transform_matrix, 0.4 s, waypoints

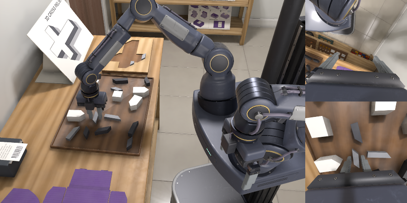R 551 -253 25, 0 0 -100, -93 37 0, 29. L 230 279 296, 0 0 -100, 0 100 0, 110. Base. Camera 534 646 930, -18 -70 -69, -97 26 -1
right matrix: -0.367 -0.930 -0.003 0.551 -0.930 0.367 -0.001 -0.253 0.002 0.003 -1.000 0.025; gripper: 0.029
left matrix: -1.000 0.000 -0.002 0.230 0.000 1.000 0.001 0.279 0.002 0.001 -1.000 0.296; gripper: 0.110
base: 0.000 0.000 0.000

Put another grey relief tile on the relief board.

right gripper: 0.012
left matrix: -1.000 0.000 -0.001 0.230 0.000 1.000 0.001 0.278 0.001 0.001 -1.000 0.296
